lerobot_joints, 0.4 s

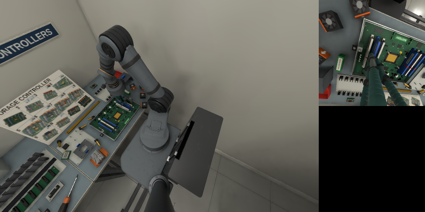R joints 72 -73 30 119 -9 36 111, 430 -142 62, -1 0 -100, -87 49 1, 13. Torso joints 790. Base. Camera -27 110 751, 25 -44 -86, -87 -49 0
{"j1.pos": 71.8, "j2.pos": -73.0, "j3.pos": 30.4, "j4.pos": 119.3, "j5.pos": -8.9, "j6.pos": 35.6, "j7.pos": 111.5, "grip.pos": 10, "t1.pos": 790.3, "forward.pos": 0.0, "left.pos": 0.0, "turn_left.pos": 0.0}

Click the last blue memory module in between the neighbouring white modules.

{"j1.pos": 72.0, "j2.pos": -73.7, "j3.pos": 31.3, "j4.pos": 119.8, "j5.pos": -8.7, "j6.pos": 33.3, "j7.pos": 112.8, "grip.pos": 6, "t1.pos": 790.3, "forward.pos": 0.0, "left.pos": -0.1, "turn_left.pos": 0.0}
